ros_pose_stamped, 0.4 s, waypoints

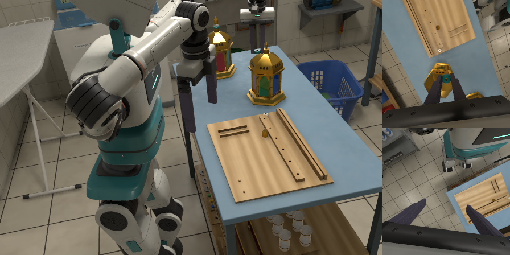R 320 -220 403, 0 0 -100, 32 95 0, 128. L 472 434 263, -1 -1 -100, -100 -3 1, 27. Base. Camera 453 -1087 982, -15 80 -58, 99 11 -10
right_pose: {position: {x: 0.3202, y: -0.2203, z: 0.4028}, orientation: {x: -0.164, y: -0.986, z: 0.000, w: 0.001}}
right_gripper: {position: 0.1280}
left_pose: {position: {x: 0.4719, y: 0.4342, z: 0.2631}, orientation: {x: 0.719, y: -0.695, z: 0.003, w: 0.007}}
left_gripper: {position: 0.0268}
base: {forward: 0.0000, left: 0.0000, turn_left: 0.000}

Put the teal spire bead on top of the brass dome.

right_pose: {position: {x: 0.3202, y: -0.2204, z: 0.4025}, orientation: {x: -0.164, y: -0.986, z: 0.000, w: 0.002}}
left_pose: {position: {x: 0.5066, y: 0.4905, z: 0.3020}, orientation: {x: 0.719, y: -0.695, z: 0.002, w: 0.001}}
left_gripper: {position: 0.0000}
